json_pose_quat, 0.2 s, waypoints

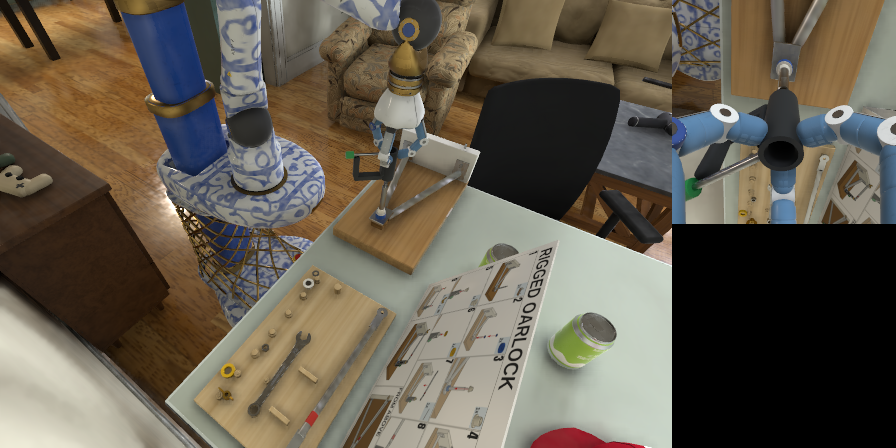R 433 6 988, -2 1 -100, 90 -44 -2, 22, tips 0 -21 132, 16 9 132, -16 9 131. Base. Camera 606 -550 1407, -32 59 -74, 87 49 2
{"arm": {"position": [0.433, 0.006, 0.988], "rotation": [0.007, -0.849, -0.528, 0.005], "gripper": 0.022, "thumb": [0.000, -0.021, 0.132], "index": [0.016, 0.009, 0.132], "middle": [-0.016, 0.009, 0.131]}, "base": [0.000, 0.000, 0.000]}

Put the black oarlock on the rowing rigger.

{"arm": {"position": [0.432, 0.006, 0.973], "rotation": [0.005, -0.842, -0.540, 0.000], "gripper": 0.008, "thumb": [0.000, -0.012, 0.126], "index": [0.005, 0.002, 0.124], "middle": [-0.005, 0.001, 0.123]}}
